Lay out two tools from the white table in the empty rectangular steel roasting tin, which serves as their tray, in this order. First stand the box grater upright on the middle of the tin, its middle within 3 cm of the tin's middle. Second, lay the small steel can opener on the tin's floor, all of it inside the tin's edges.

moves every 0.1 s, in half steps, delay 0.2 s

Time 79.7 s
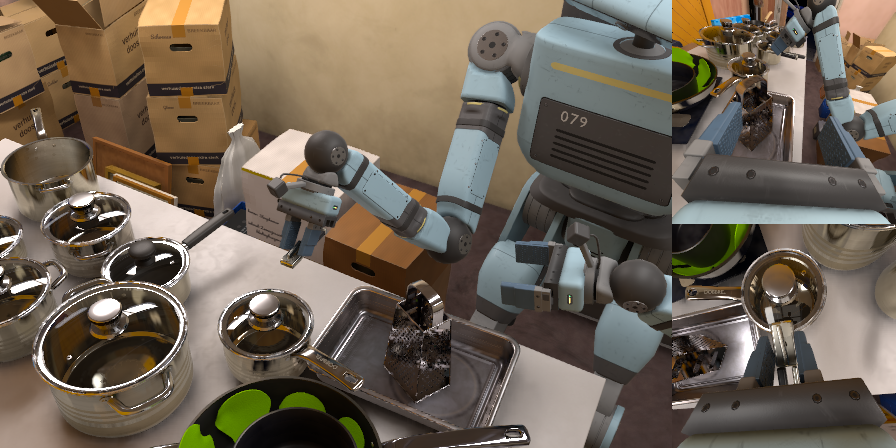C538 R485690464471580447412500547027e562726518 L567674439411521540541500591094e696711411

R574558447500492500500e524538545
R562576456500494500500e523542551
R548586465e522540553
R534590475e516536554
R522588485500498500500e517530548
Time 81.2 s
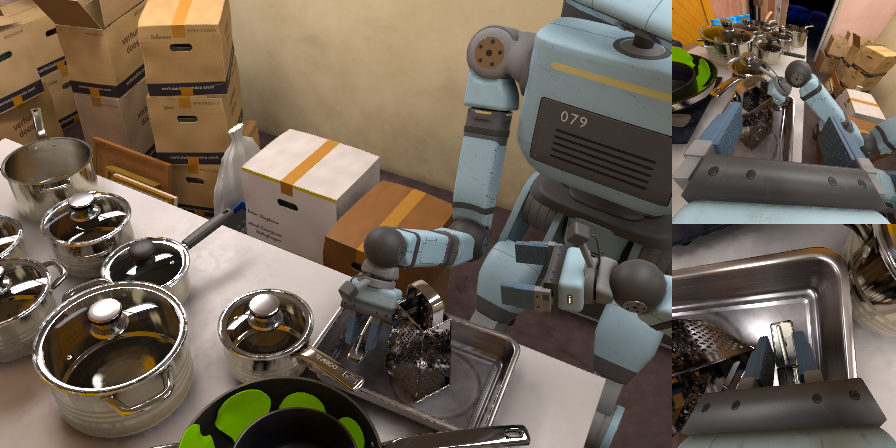C538 R509728446476580445408500540027e574742539 L567674439411521540541500591094e696711411

R500514500
R500510500
R500506500
hold
hold
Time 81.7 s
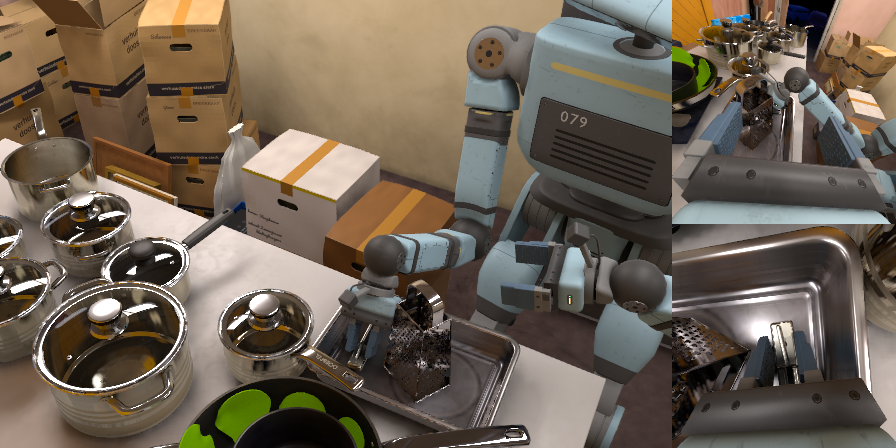C538 R509732446476580445408500540027e575743540 L567674439411521540541500591094e696711411

hold
R500500500500500500523
hold
hold
hold
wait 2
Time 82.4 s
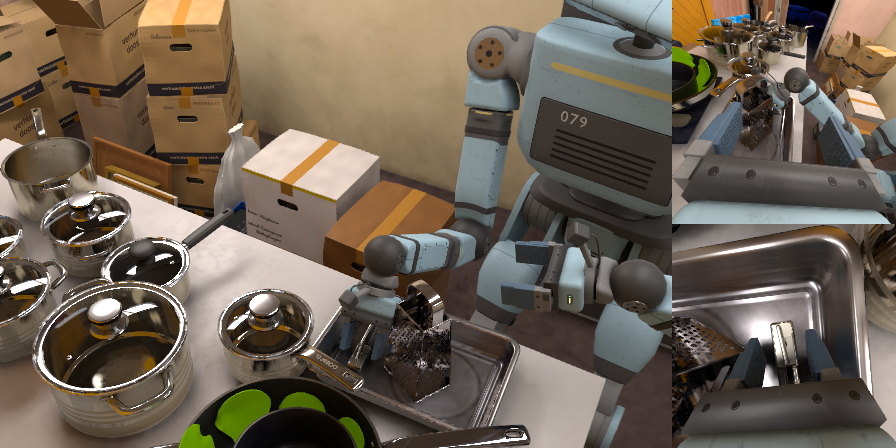C538 R509732446476580445408500540050e575743540 L567674439411521540541500591094e696711411

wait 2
R501482503
R502460505e488494489
R502438505e483488482
R501422507e480484473
R499410520e477482472
R497408535498500499500e474484477
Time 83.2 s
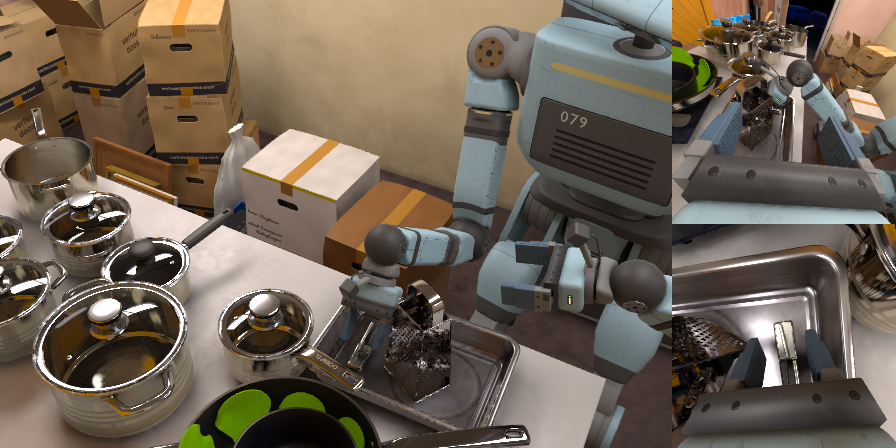C538 R509722447476580445408500540050e572740536 L567674439411521540541500591094e696711411

R492416553495498502500e477492492
R487428566489498503500e480500507
R482442576486496506500
R480454584485494508500
R481460583486496506500
